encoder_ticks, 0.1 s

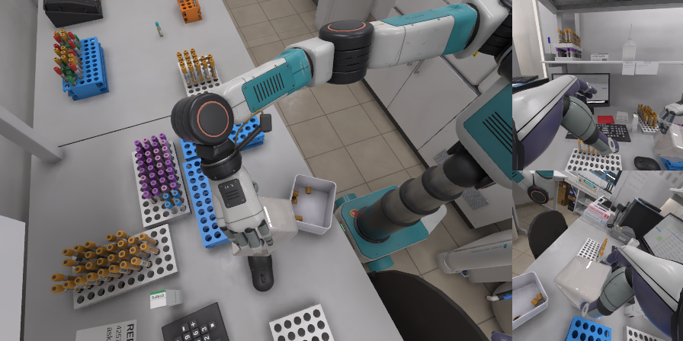R joints 89 12 -67 38 111 -89 -53, 630 -16 229, -22 8 -97, 10 99 5, 72, tips 15 4 122, 21 93 122, 4 89 123, -13 87 119, -28 88 105. L joints 35 38 16 137 48 -91 58, 482 264 390, 57 -52 -63, -82 -40 -41, 93, tips 15 10 122, 21 -103 119, 4 -105 123, -13 -106 119, -28 -101 98. Torso joints 414. Camera 676 101 700, -14 -41 -90, -94 34 -1
3065,2181,1280,2482,3309,1041,1447,72,15,4,122,21,93,122,4,89,123,-13,87,119,-28,88,105,2450,2478,2227,3612,2593,1015,2712,93,15,10,122,21,-103,119,4,-105,123,-13,-106,119,-28,-101,98,414

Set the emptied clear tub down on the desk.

3070,2207,1238,2585,3242,1176,1397,57,16,36,117,20,81,123,4,79,122,-13,84,119,-28,88,105,2449,2478,2227,3612,2592,1015,2712,93,15,10,122,21,-103,119,4,-105,123,-13,-106,119,-28,-101,98,414
